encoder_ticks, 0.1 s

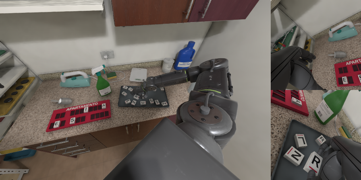R joints 72 84 -106 114 54 -26 28, 431 -346 958, -2 -1 -100, 93 37 -2, 23, tips 13 15 91, 14 63 91, 5 38 53, -8 35 47, -18 35 43. L joints 132 43 -115 105 88 -68 62, 546 164 1296, 0 0 -100, -100 0 0, 81, tips 13 10 103, 18 -89 104, 3 -90 105, -11 -90 102, -24 -88 86. Torso joints 856. Base. Head -41 48. Camera 112 -53 1524, 50 -44 -75, -66 -75 0
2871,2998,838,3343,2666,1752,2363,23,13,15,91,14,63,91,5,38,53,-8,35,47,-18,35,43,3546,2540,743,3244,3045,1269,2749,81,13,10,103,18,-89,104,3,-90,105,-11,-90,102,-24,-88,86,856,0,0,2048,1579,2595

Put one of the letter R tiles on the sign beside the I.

2832,2857,896,3368,2434,1585,2728,8,15,31,86,17,47,85,5,38,53,-8,35,47,-18,35,43,3545,2541,742,3246,3043,1271,2750,81,13,10,103,18,-89,104,3,-90,105,-11,-90,102,-24,-88,86,857,0,0,2048,1581,2595
